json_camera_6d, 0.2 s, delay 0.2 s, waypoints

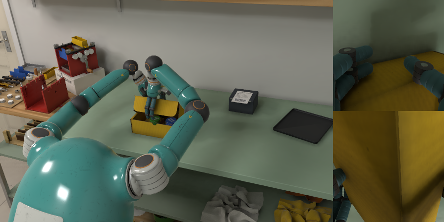R -47 -10 1702, 2 78 63, -42 58 -70, 100, tips 0 -60 145, 12 57 147, -12 58 146. L -29 -26 1834, 59 75 30, 73 -33 -60, 37, tips 0 27 145, 12 -26 147, -12 -26 147. Base. Camera 942, -7 -87 -49
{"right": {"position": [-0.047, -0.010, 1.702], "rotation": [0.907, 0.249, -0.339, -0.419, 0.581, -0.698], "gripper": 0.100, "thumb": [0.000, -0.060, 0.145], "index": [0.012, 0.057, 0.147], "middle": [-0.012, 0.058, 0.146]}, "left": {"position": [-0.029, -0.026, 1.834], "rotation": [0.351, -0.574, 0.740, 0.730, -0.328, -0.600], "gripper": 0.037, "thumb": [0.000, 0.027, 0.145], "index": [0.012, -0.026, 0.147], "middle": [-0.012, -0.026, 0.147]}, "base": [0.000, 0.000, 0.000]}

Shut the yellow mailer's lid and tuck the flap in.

{"right": {"position": [-0.047, -0.012, 1.705], "rotation": [0.908, 0.242, -0.342, -0.417, 0.456, -0.786], "gripper": 0.082, "thumb": [0.000, -0.050, 0.147], "index": [0.012, 0.051, 0.148], "middle": [-0.012, 0.052, 0.147]}, "left": {"position": [-0.028, -0.026, 1.835], "rotation": [0.352, -0.572, 0.740, 0.728, -0.329, -0.601], "gripper": 0.037, "thumb": [0.000, 0.027, 0.145], "index": [0.012, -0.027, 0.146], "middle": [-0.012, -0.025, 0.147]}, "base": [0.000, 0.000, 0.000]}
